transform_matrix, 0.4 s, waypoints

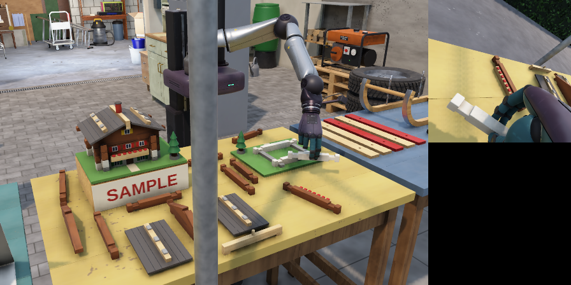R 616 138 75, 0 0 -100, 78 -62 0, 13, tips 15 33 124, 23 60 125, 7 60 125, -10 41 57, -22 41 52. Base. Camera 1503 -728 616, -81 44 -38, 48 88 0
matrix: 0.624 0.781 0.001 0.616 0.781 -0.624 0.004 0.138 0.003 -0.002 -1.000 0.075; gripper: 0.013; thumb: 0.015 0.033 0.124; index: 0.023 0.060 0.125; middle: 0.007 0.060 0.125; ring: -0.010 0.041 0.057; little: -0.022 0.041 0.052
base: 0.000 0.000 0.000

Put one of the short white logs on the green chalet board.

matrix: 0.931 0.366 -0.005 0.528 0.366 -0.931 -0.006 0.098 -0.007 0.004 -1.000 0.083; gripper: 0.000; thumb: 0.018 0.053 0.116; index: 0.022 0.050 0.122; middle: 0.006 0.050 0.121; ring: -0.010 0.042 0.056; little: -0.021 0.042 0.051
